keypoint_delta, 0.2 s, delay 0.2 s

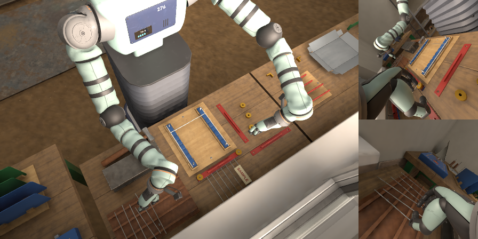R -109 947 93, 8 99 -14, -85 0 -52, 5, tips 15 27 90, 15 52 92, 5 37 62. L 320 903 372, 0 100 0, 94 0 33, 19, tips 14 -17 91, 14 -61 92, 5 -36 62. Base. Camera 1001, 0 90 43, 100 0 0

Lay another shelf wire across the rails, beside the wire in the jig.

R500537501505499500497499496t500500500i500499500m500500500 L500500500496500499505500502t500501500i500500500m500500500 B500500500
